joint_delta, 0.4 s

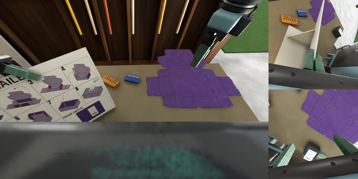R joints 137 49 -101 111 115 -94 16, 404 -223 1188, 0 2 -100, 71 -70 -1, 110. L joints 90 92 -66 119 135 -72 -20, 346 319 1145, 8 -73 -68, -72 -51 47, 3. Torso joints 489. Base. Head 0 56. Camera 122 0 1401, 56 0 -83, 0 -100 0

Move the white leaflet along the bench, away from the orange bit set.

R500500500500500500500500 L513577429484497542465497 B500500500 E500500
